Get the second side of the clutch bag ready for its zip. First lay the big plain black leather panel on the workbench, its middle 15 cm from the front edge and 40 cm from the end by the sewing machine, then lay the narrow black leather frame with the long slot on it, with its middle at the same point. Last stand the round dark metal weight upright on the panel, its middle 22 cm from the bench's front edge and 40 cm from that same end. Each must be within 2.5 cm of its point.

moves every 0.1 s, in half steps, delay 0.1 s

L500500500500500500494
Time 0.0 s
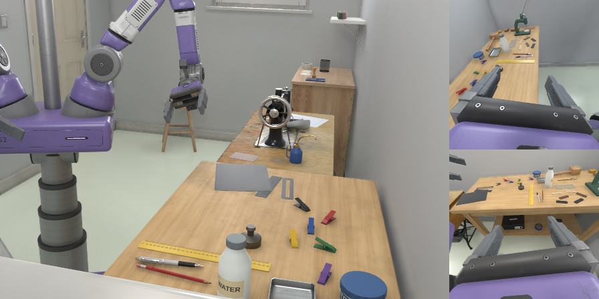C519 R376584504590540485488490401094e304490532 L473578560498535406406532515094e456485611

L506504503502496502500
L515512507504488506500
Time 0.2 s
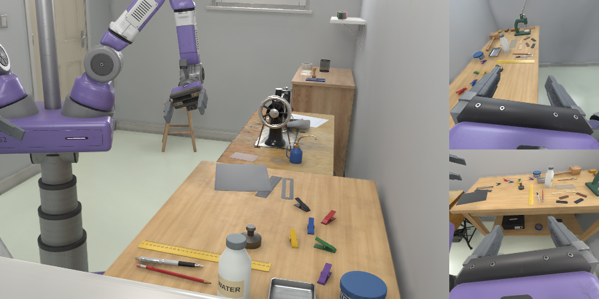C519 R376584504590540485488490401094e304490532 L474579560498536407406532514091e456485611

L523520512507480509500
L530526518509474513500
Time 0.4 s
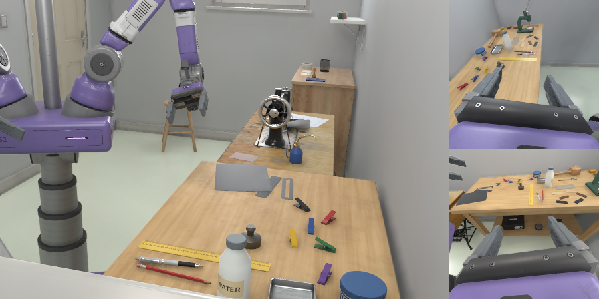C519 R376584504590540485488490401094e304490532 L476581561504538408404528508088e456486611

L536530519511472515500
L536530521511470517500
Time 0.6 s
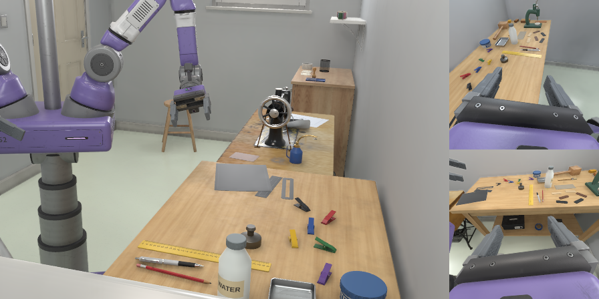C519 R376583504590540485488490401094e304490532 L480584563511542410403522498088e457486611

L536530521511470515500
L534530521511470515500
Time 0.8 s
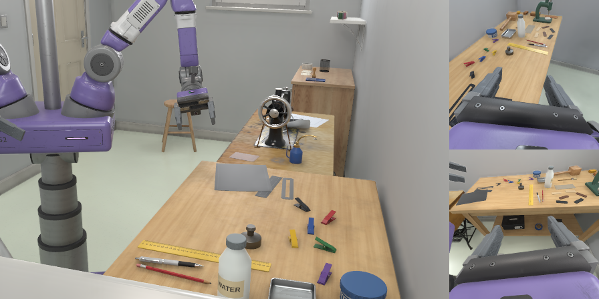C519 R376583504590540485488490401094e304490532 L484587566519547414402517488088e458487611

L534530521513470515500
L534530521513470515500
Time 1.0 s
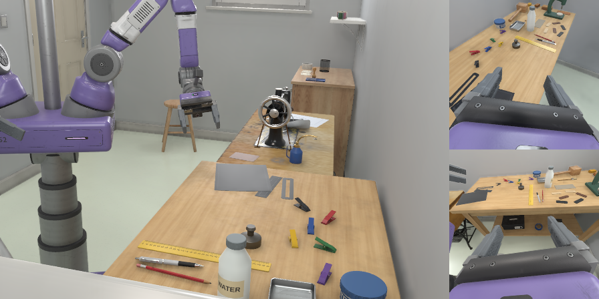C519 R376583504590540485488490401094e304490532 L488591568525552419403512477088e458487611

L536530521511470515500
L534530521511470515500
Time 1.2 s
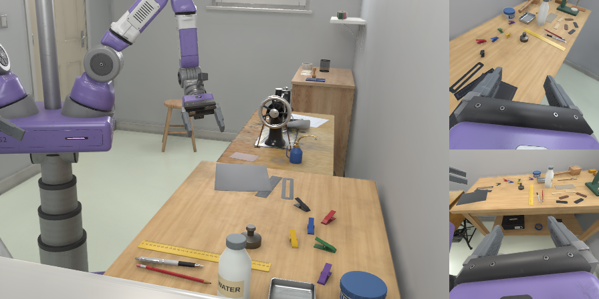C519 R376583504590540485488490401094e304490532 L492594570531557424406507467088e458487611

L534530521511470515500
L532530521511470515500
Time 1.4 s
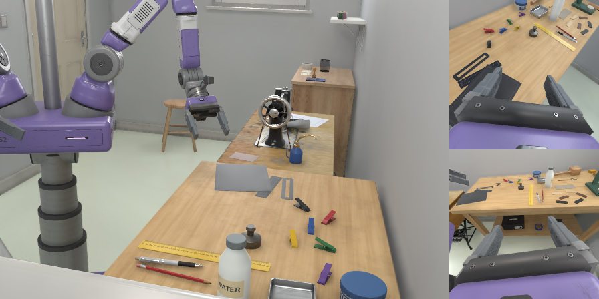C519 R376583504590540485488490401094e304490532 L495597573536562431410503456088e459487610

L532530523511470515500
L534528523511472515500
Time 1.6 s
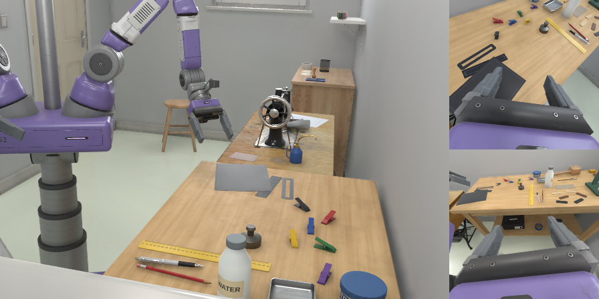C519 R376583504590540485488490401094e304490532 L499601575540567438416500446088e460488609

L532528523513472515500
L530530524513470515500
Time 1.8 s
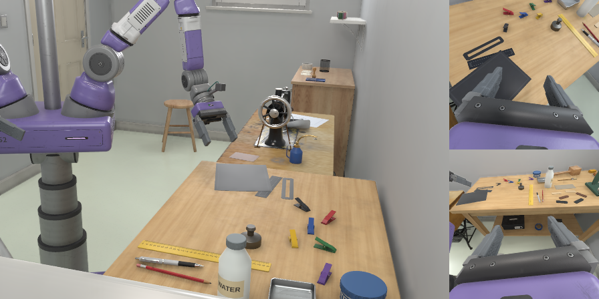C519 R376583504590540485488490401094e304490532 L503604578542573445422498438088e460488608

L532530523511470515500
L532530523511470515500
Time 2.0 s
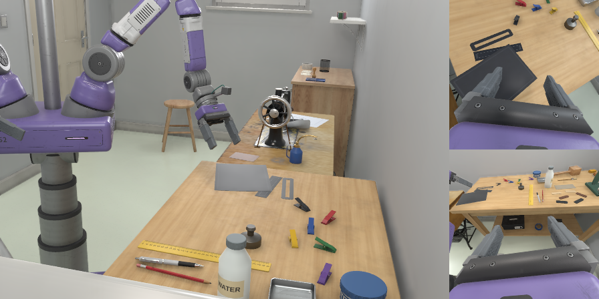C519 R376583504590540485488490401094e304490532 L506607581543577453430496429088e462490607

L532528523513470515500
L530530524513470515500
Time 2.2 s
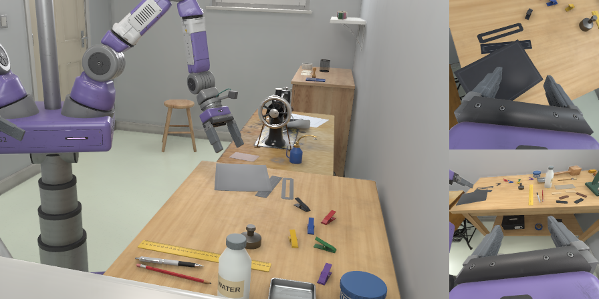C519 R376583504590540485488490401094e304490532 L510611583543582462439496421088e463491606

L528530524511470513500
L528528524511470513500
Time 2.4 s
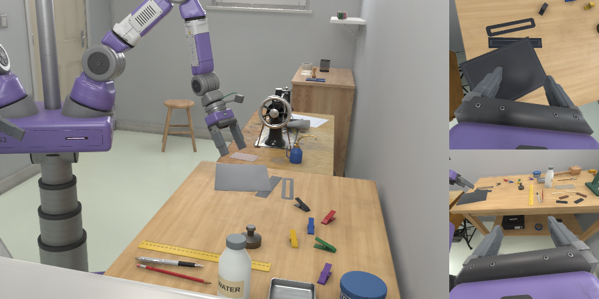C519 R376583504590540485488490401094e304490532 L513614586543586471449497414088e465492604

L530530524511472515500
L530532524511472515500
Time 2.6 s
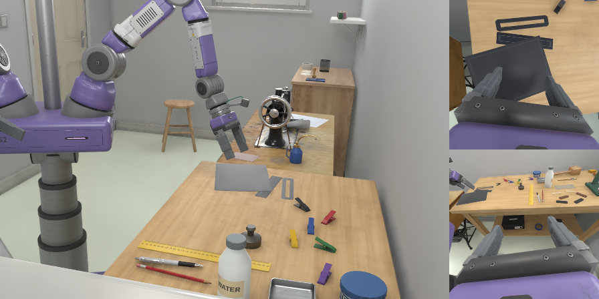C519 R376583504590540485488490401094e304490532 L516617588540589479458497409088e467495603

L526542520509476513500
L519556512507482509500
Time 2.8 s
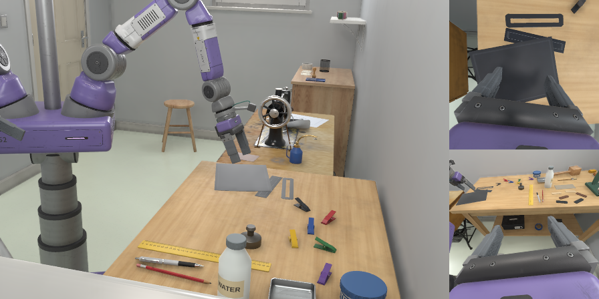C519 R376583504590540485488490401094e304490532 L519622590537592486467499405088e470498601

L513560507504490504500
L508554499
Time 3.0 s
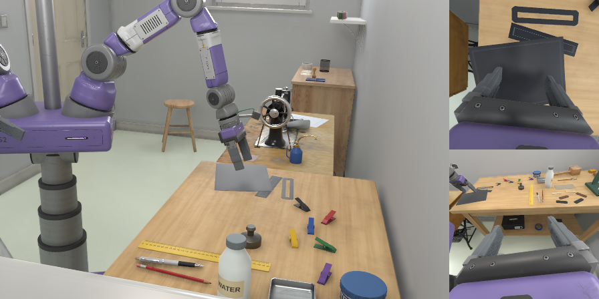C519 R376583504590540485488490401094e304490532 L520629591536593489472500404088e474504598

L504542500
L500532500
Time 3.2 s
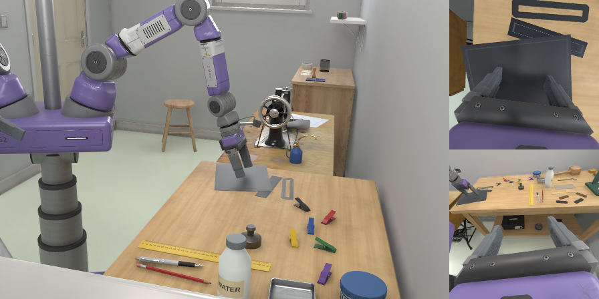C519 R376584504590540485488490401094e304490532 L521634591536593489472500404088e477508596

L500518500500500500500
hold
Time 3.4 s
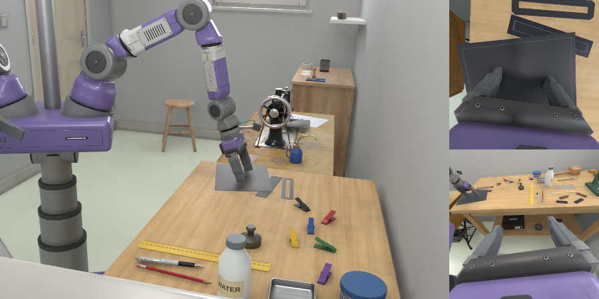C519 R375583504590540485488490401094e304490532 L521635591537592489472500404088e477509595

L498510500
hold
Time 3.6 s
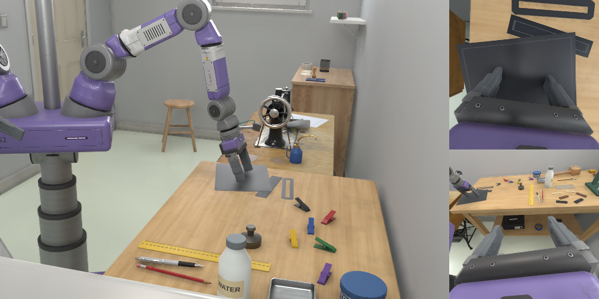C519 R375583504590540485488490401094e304490532 L521635591536592489472500404088e477509595

hold
L490510495500502502500
L477508490500508500500
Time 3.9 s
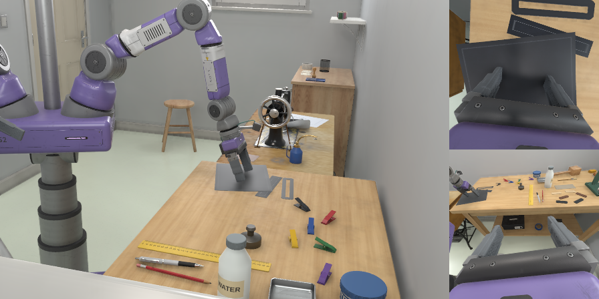C519 R375584504590540485488490401094e304490532 L521635591537592489472500404088e477509595

L466506481500510500500
L462506475500510500500
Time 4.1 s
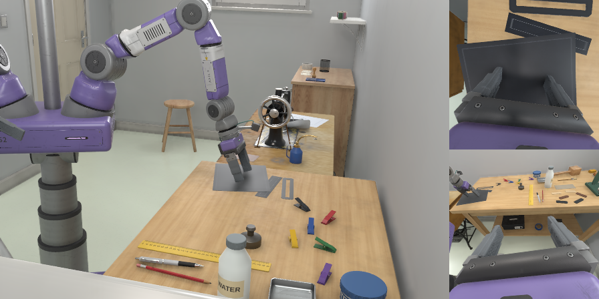C519 R376584504590540485488490401094e304490532 L518635590537592488469500405088e476508593

L466506475500510500500
L470506476500510500500e495502468
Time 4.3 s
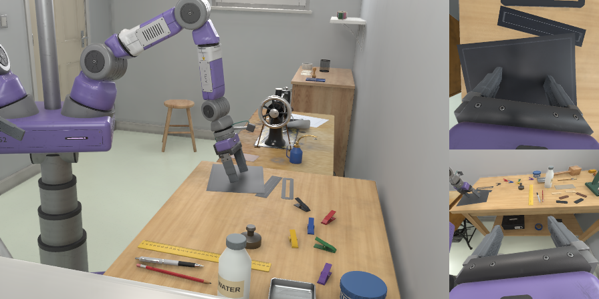C519 R375583504590540485488490401094e304490532 L515635587537592487465500406088e476508590

L479506484e496504470
hold
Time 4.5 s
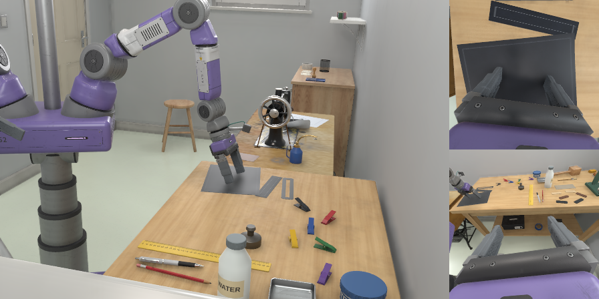C519 R376583504590540485488490401094e304490532 L512635585537592485462500407088e475508587

L494506497500502502500
hold
